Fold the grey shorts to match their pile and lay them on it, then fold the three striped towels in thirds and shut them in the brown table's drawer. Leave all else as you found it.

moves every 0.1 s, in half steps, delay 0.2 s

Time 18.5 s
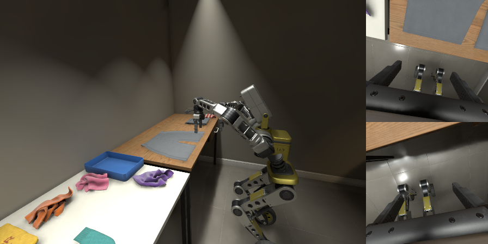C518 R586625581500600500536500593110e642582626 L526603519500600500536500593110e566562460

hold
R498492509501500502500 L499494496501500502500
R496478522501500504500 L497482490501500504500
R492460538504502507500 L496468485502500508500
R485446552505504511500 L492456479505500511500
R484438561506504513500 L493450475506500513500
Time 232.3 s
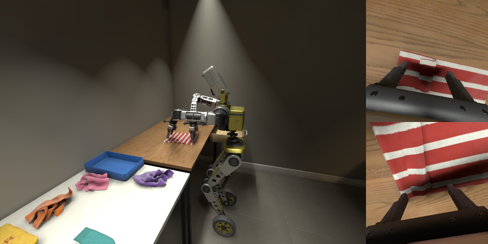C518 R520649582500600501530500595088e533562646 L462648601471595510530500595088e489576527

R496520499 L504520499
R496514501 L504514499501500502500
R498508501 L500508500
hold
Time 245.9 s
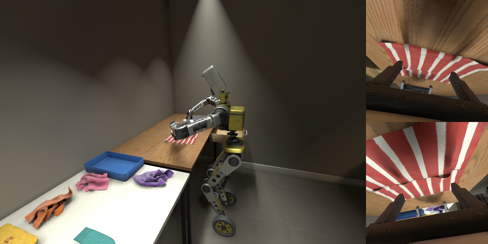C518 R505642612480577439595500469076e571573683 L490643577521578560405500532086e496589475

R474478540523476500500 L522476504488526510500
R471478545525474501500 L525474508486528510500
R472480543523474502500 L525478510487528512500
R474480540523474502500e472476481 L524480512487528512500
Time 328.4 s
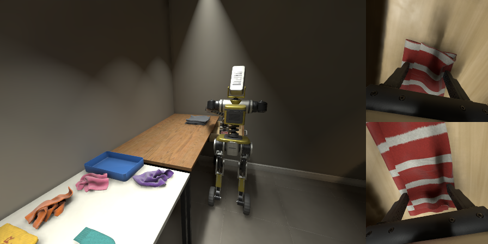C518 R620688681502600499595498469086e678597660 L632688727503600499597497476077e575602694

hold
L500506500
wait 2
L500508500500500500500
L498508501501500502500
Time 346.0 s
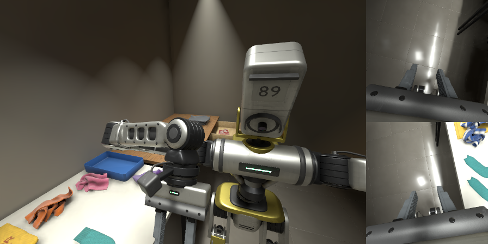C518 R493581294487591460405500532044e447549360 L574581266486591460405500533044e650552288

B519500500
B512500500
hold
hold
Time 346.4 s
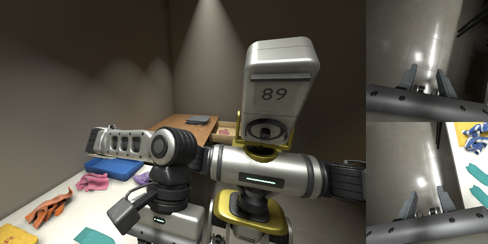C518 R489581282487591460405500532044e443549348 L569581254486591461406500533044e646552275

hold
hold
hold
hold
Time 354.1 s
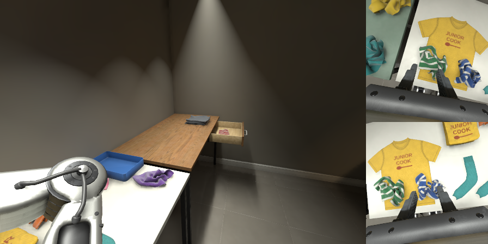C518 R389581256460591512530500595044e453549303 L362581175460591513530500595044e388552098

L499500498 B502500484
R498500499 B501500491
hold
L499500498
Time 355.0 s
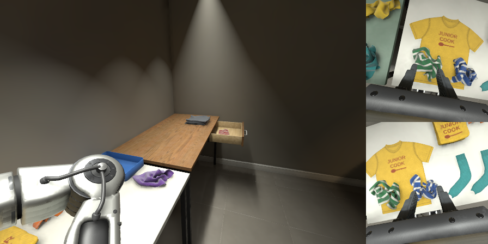C518 R392581262461591515536500593044e461549305 L361581183461591516537500593044e380552105

R478542487493500481500 L484542502493500481500
R473550487492500477500 L482550503492498477500
R470554483491498475500 L482554503491498475500
R472554483491498474500 L483554505491500474500
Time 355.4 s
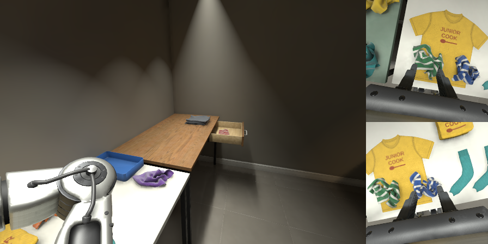C518 R388588260470595511536500593044e453551303 L358588183471595512536500593044e377555108

R472554483491500474500 L480554503491500474500
R472554483491500475500 L480554503491500475500
R472554483491498475500 L482554503491500475500
R473550485491498475500 L485552504491498475500
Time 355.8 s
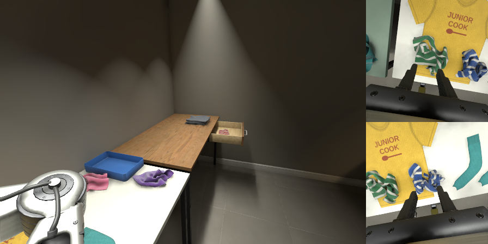C518 R383598256487599505536500593044e445554300 L355598184488599505536500593044e374559112

R478540487493500481500 L487540504493498481500
R483528490494500487500 L490528501494500487500
R492514494 L496514501
R498504499499500498500 L498504501499500498500
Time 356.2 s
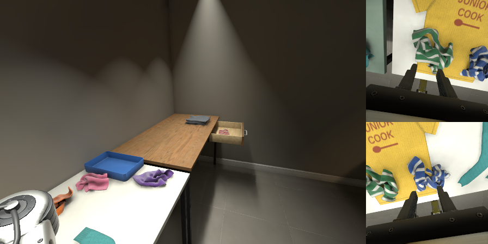C518 R377610253506600498535500594044e433561293 L351610185506600498535500594044e371565119

hold
L500500500
R500502500500502500497e504492501 L500500500500500500497
R503506503498508501500 L501504502500498500500
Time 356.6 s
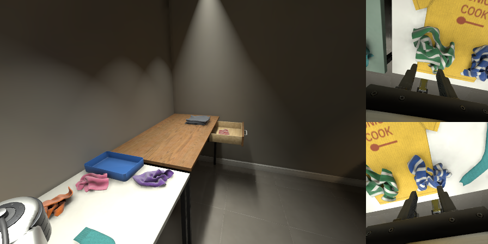C518 R376611253508600497535500594044e432561292 L351611185508600497535500594044e371565119

R508510508498514499500 L503510503501494502500
R514518513496524499500 L505516505501492502500e500498500
R516524514495532497500 L508520506501490502500
R517526518495534497500 L508520508501488502500
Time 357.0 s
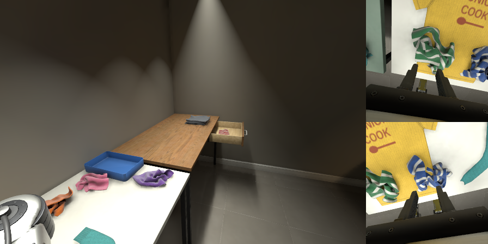C518 R377612253509600495540501592041e434561293 L351612185508600497533500594041e371566119

R516526519493534498500 L508522506501488502500
R516524519493534498500 L508522506501490502500
R517526516495534497500 L508522506499490502500
R517526516495534497500 L506522507501488502500
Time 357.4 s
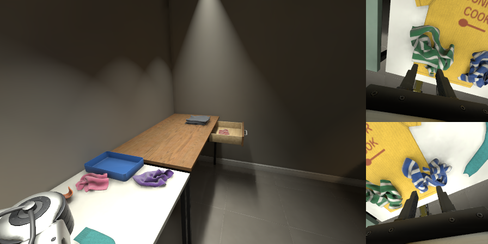C518 R380618257508599489562504579041e439564299 L353617186507600498525500597041e371566119

R517526516495532497500 L506522507501488502500
R515524517493532498500 L508522506501488502500
R516526519493534498500 L508522508501490502500
R516526519495534497500 L508520506501490502500
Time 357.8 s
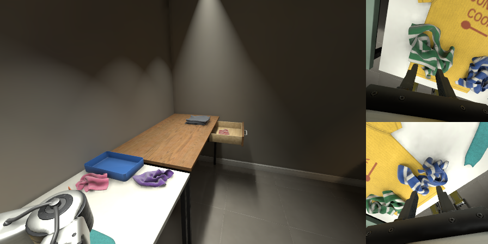C518 R384623260506598483580505560041e445567303 L354621188505600499517501599041e370568119

R517526516495534495500 L508520506501488502500
R517524516495534495500 L508522506501488502500
R515524517493534498500 L507522509501490502500
R514526519494534500500e535506515 L507522509501490502500
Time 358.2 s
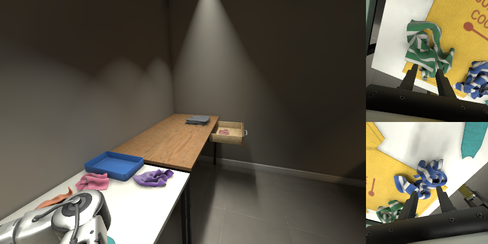C518 R388630265503597477594505534041e453571308 L356627189504600499507500600041e370571119

R516526519495534497500 L508522506499488502500
R515524517495532497500 L508522506499488502500
R515524517495532497500 L508520508501488502500
R516526519495534497500 L508520506501490502500
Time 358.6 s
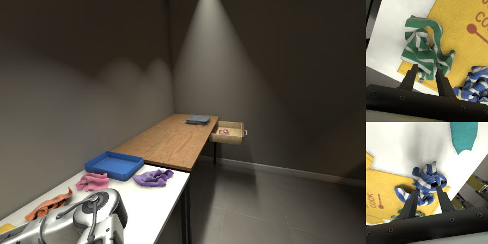C518 R391634268498596473599505511041e458572310 L358631191502600499499501600041e370572120

R516526519495534497500 L508522506501490502500
R516526519493534498500 L508522506501488502500
R514524519493532498500 L506520507501488502500
R511520516495526497500 L505516505500492500500e499498504
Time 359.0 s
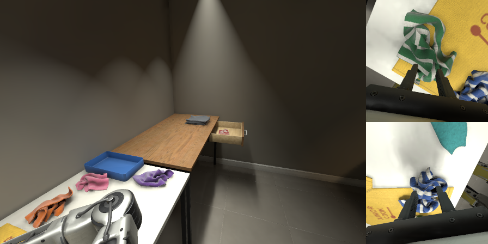C518 R395641272492595470598502483041e467576313 L360636193501600500490500599041e369575122

R509514510498520499500 L503512503500494500500
R505508505 L501506502
hold
hold
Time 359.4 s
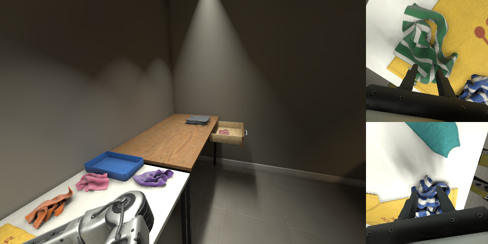C518 R397645275488594468594500466041e471577314 L361639193500600500484500599041e369575123

hold
hold
hold
R498498501
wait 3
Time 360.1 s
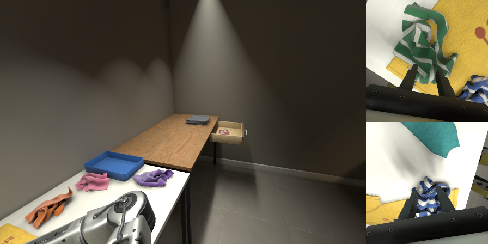C518 R397645275488594468594500465041e471577314 L361640193500600500484500599041e369575123

R499510498501500498490 L500512500
R499522496505500496500 L502526499500502500500
R498536494510500497500 L502542501500504500500
R500542492512502497500 L501550502
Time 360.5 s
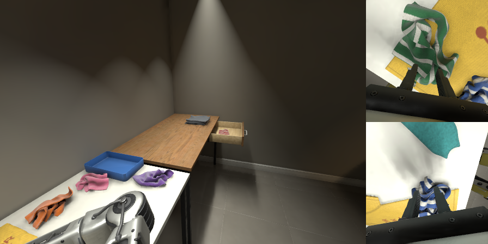C518 R397646275489594469594500465031e471577314 L361641193500600500484500599041e369575123

R500538494509500495500e476502494 L500544500501504502500
R499526496507500496500 L500532500
R499512498 L501516502
L502506499
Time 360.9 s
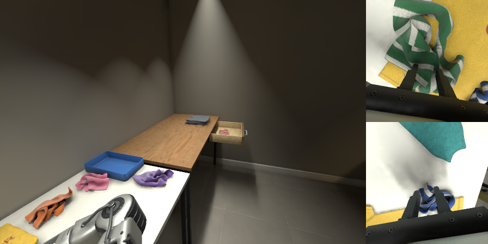C518 R397654274492597476594499465031e466579313 L361651194499600500487500599041e369580124

R500500500
hold
hold
hold
R500504500 L500504500
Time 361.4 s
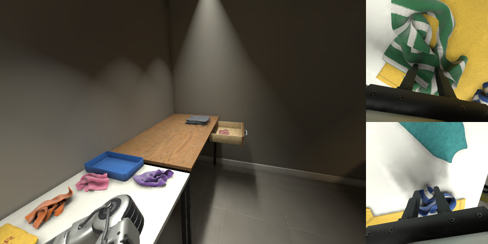C518 R397655274492597477594499465031e464579312 L361652194499600500487500599041e369581124

R500508500 L498508501
R499512498 L498510501501500498500
R499512498 L500510500
R500510500501500502500 L500510500
R500510500 L499512498
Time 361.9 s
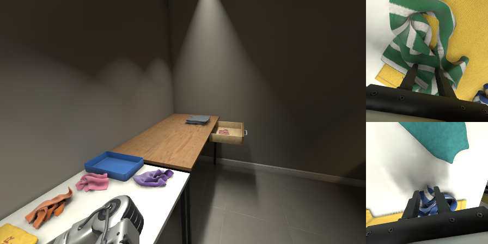C518 R397657274492597477594500465031e464579312 L361654194500600500487500599041e369581124

R499510498 L500512500
R499510498 L500510500
R500508500 L500506500
hold
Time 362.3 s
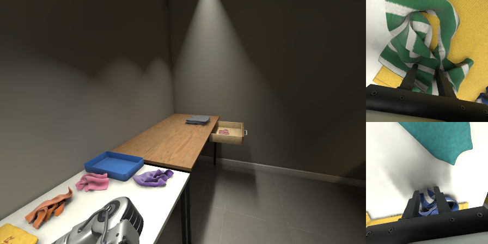C518 R397659273491597477594500465031e464580312 L361656194500600501487499599041e369583124

hold
hold
hold
hold
hold
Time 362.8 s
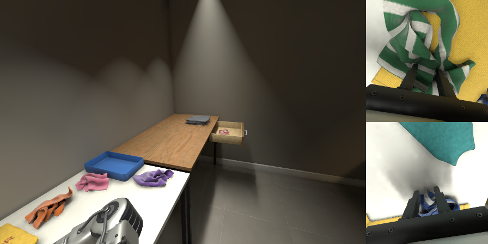C518 R397660273491597477594500465031e464581312 L361657194500600501487499599041e369583124

hold
hold
R500500500500500500469 L500500500500500500490
L500500500500500500490
L500500500500500500490
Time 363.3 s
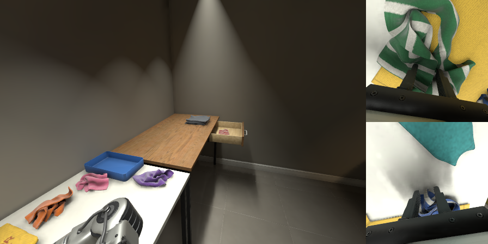C518 R397660273491597477594500465031e464581312 L361657194500600501487499599041e369583124

L500500500500500500490
L500500500500500500490
L500500500500500500490
L500500500500500500492
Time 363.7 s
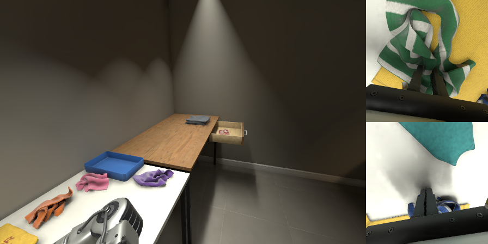C518 R397660273491597477594500465002e464581312 L361657194500600501487499599017e369583124

L500500500500500500494
hold
hold
hold
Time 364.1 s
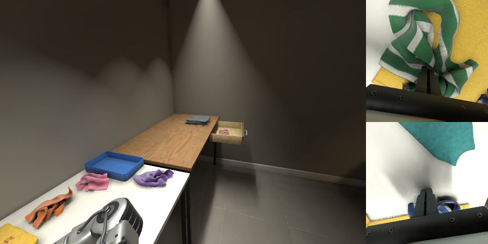C518 R397660273491597477594500465002e464581312 L361657194500600501487499599003e369583124

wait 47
R499486498 L500488500500502500500
R496470495502500499500 L500472500
R495452491506500498500 L501454498500504500500
R495440489505498496500 L503442495498504501500
R493436489505498496500 L503436495498504501500
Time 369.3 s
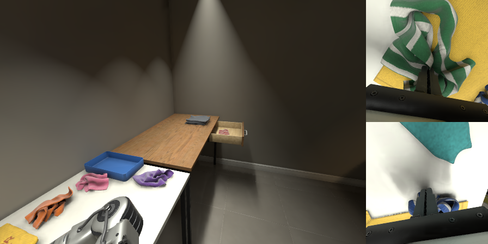C518 R396657273491597478594500465002e464580312 L361654194500600501488499599003e369582124

R495438489505500496500 L503440497500506500500
R495448491e493470496 L502452499
R496464493504500499500e495478497 L502466499
R497482497 L499482498
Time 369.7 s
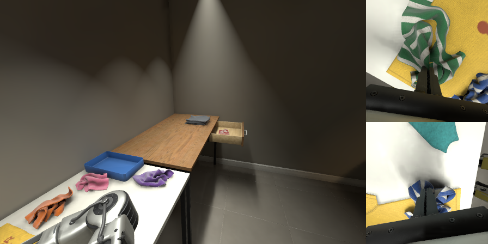C518 R395643271493598482594500465002e462574312 L361641193500600500491500600003e369576122

L500494500
hold
L500500500498502501500
hold
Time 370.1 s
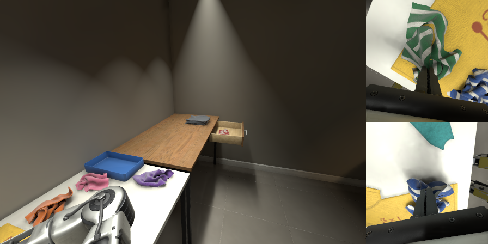C518 R395638270494599484594500465002e461572311 L362636192500600500492500600003e369574121

L500500500500500500500
hold
hold
R498482494 L499484498501502502500
R494462485501498502500 L498464499501504504500
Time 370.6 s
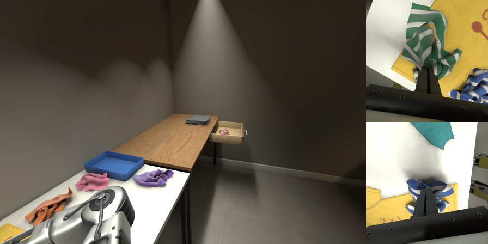C518 R394638270494599484594500465002e461572311 L362636193500600500493500600003e369574121

R489440476501496504500 L497442497500506506500
R488426472502496506500 L499428496500506506500e505460496
R487416468502496506500 L501420496500508506500
R488416470504496505500 L500420494500508508500
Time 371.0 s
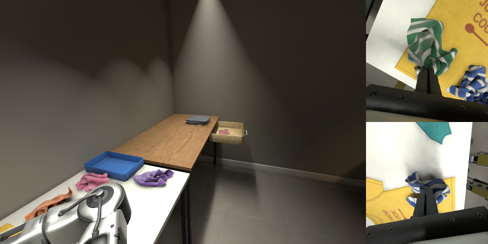C518 R393629266492598484594502467002e460569310 L361627192496600500496500600003e370570120

R487418475504496505500 L498422494500508508500
R489416476502496506500 L500420494500508508500
R490416480502496506500e492460486 L500420494500508508500
R491416484502496506500e493456483 L500422494500508506500
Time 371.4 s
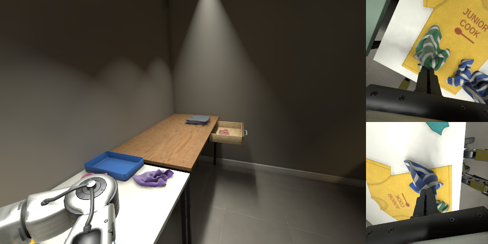C518 R390608259488598486595508470002e456559307 L361607191490599501503499600003e372560118

R494416487502496506500 L500422492500508506500
R495416491502496508500 L502420491500508508500
R497416497505494509500 L502420493501508510500e516460498
R498416499507492509500 L500420494502508514500e523450494
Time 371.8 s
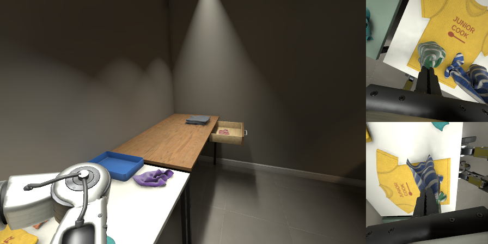C518 R388591256484598487595512473002e455553305 L361591189485599502508499600003e374554118

R500416500507492511500 L502420491502508516500e528448490
R502416499508492512500 L501420489502508516500e526456489
R504414499508492512500 L504420491504508513500e530454488
R506414498508492512500 L506420490504510513500e534454488
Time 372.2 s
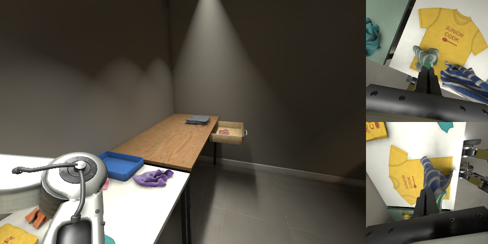C518 R388573256478597491596520479002e455545301 L362574187475597505514499599003e379544117

R508414500508490512500 L505420488502510516500e540454487
R510414499508490512500 L507420488502510516500e536460488
R510414499507492511500 L507420488504508515500e535464490
R512414497507492511500 L509420487504508515500e539464489
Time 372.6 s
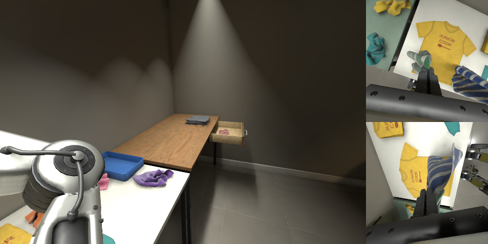C518 R390551256468595495594531488002e457536296 L363554184464593510523498597003e388532113

R514414498508490512500e515458473 L508420485502510516500e535468492
R515414500508490512500e523454469 L511420487502510516500e528474496
R515412502508492512500e518458466 L511420487504508515500e524478497
R515416500508492512500 L510422485504508515500e523480500
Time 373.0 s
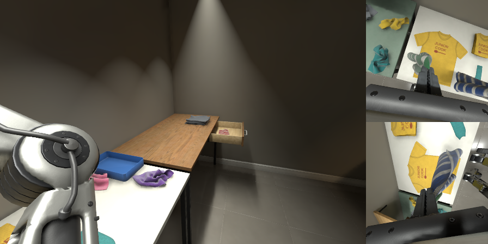C518 R393534256461592497592538495002e459530292 L365538182455588515529499596003e394527112

R513432501507494511500 L509436487501508512500e519484501
R511452501506496507500 L506456492500504508500
R504474501503498503500 L501478496502502506500
R500492500 L499492498
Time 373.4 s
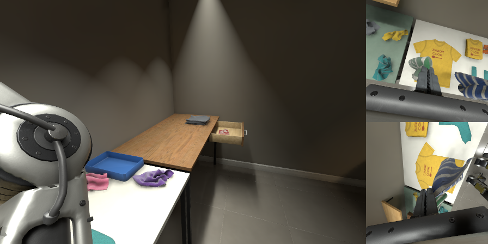C518 R396517256454589500589546503002e462521284 L367522179447583520535500594003e399522112

hold
hold
hold
hold
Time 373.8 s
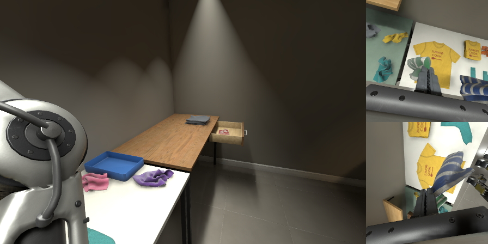C518 R396516256454589500589546503002e462520283 L367521178446582521535500594003e399522111

hold
hold
B500500499
B499500495
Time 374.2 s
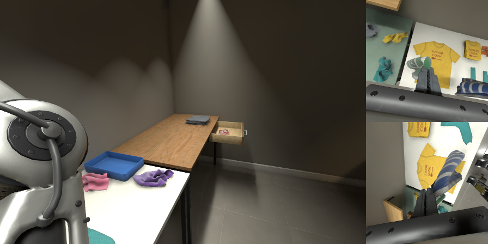C518 R396516256454589500589546503002e461521283 L367521178446582521535500594003e399522111

B499500489
B499500482
B498500475
R501500502 L501500502 B497500468
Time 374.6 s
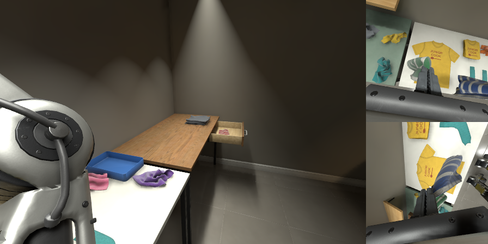C518 R398516257454589501589546501002e463521283 L367521181447582522537500593003e399522113

B496500462
B496500456
L501500502 B496500451
B495500445
